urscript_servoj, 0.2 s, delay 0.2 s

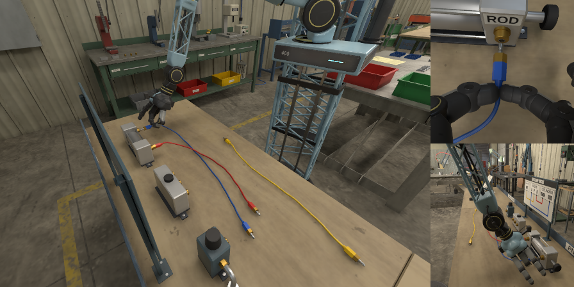R joints 61 64 17 103 -36 -14 82, 632 -493 905, 54 -12 -83, -21 -98 1, 0, tips 0 -16 159, 30 94 177, 0 5 162, -30 94 177. Torso joints 737. Base. Camera 1070 328 1439, -60 -53 -60, -66 75 -1
servoj([1.0599, 1.1211, 0.2888, 1.7898, -0.6280, -0.2358, 1.4357])
rq_move(255)
set_thumb([0.000, -0.016, 0.159])
set_index([0.030, 0.094, 0.177])
set_middle([0.000, 0.005, 0.162])
set_ring([-0.030, 0.094, 0.177])
set_torso([0.737])
set_base([0.000, 0.000, 0.0000])

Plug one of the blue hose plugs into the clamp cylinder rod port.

servoj([1.0671, 1.1225, 0.2967, 1.7849, -0.6352, -0.2308, 1.4345])
rq_move(254)
set_thumb([0.000, -0.001, 0.150])
set_index([0.030, 0.094, 0.176])
set_middle([0.000, -0.018, 0.146])
set_ring([-0.030, 0.094, 0.176])
